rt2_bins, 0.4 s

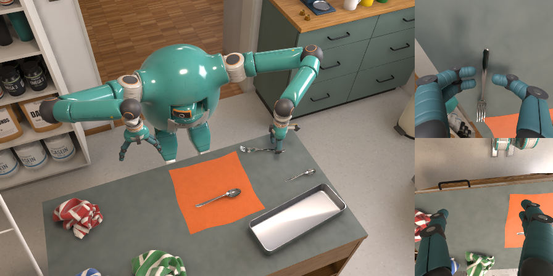R 360 -252 1006, 0 0 -100, 0 100 0, 126, tips 0 -75 146, 12 74 147, -12 74 147. L 411 305 886, -1 0 -100, 95 -31 -1, 24, tips 0 21 130, 12 -20 131, -12 -20 130. Base. Camera 1274 -280 2101, -62 20 -76, 32 95 -1

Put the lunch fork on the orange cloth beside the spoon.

0 128 128 128 128 128 128 0 128 128 128 128 128 128 128 128 128 128 128 111 128 128 128 206 128 128 128 128 128 128 128 128 128 128 128 128
